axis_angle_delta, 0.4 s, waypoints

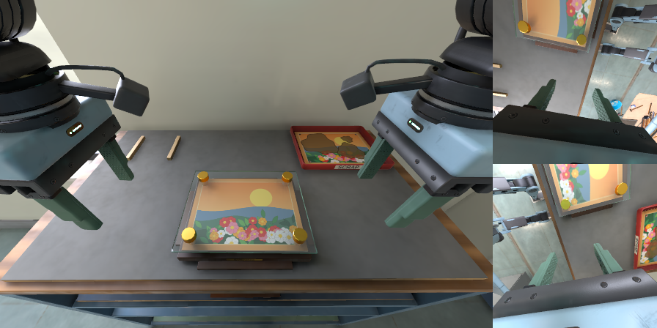R 368 -186 198, 0 -1 -100, 100 -2 0, 70. L 367 191 195, 0 2 -100, -100 4 1, 70. Base. Head 0 44. Camera 221 0 395, 72 0 -69, 0 -100 0

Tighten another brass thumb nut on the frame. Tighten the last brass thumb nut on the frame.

right position: -0.2 -0.1 -0.1; rotation: -0.18 -0.02 0.98 1.4
left position: 0.0 0.2 0.0; rotation: 0.01 0.06 1.00 1.7
base: 0.0 0.0 0.0
head: -0.1 0.0
